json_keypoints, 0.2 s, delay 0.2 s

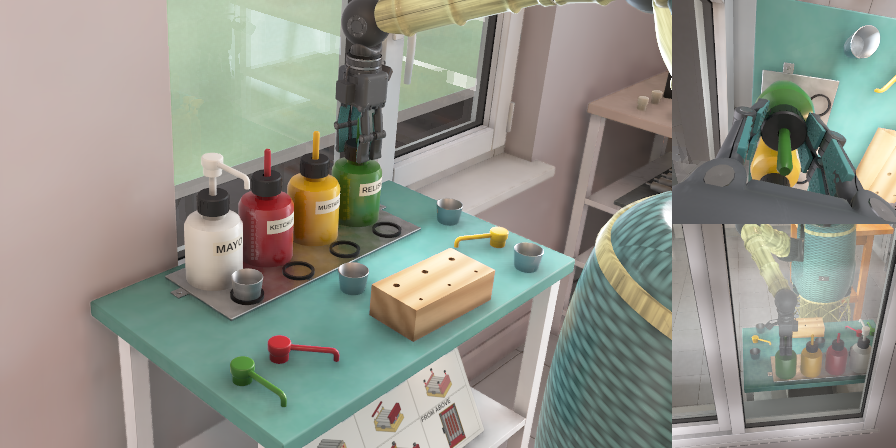R 885 -161 150, 0 0 -100, -100 -5 0, 49. Camera -299 719 751, 72 -51 -46, -56 -83 5
{"arm": {"points": [885.3, -161.6, 269.7, 919.6, -159.5, 149.7, 850.7, -163.2, 149.8]}}

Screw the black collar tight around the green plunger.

{"arm": {"points": [885.5, -161.8, 270.2, 913.9, -152.0, 150.3, 857.1, -170.9, 150.2]}}
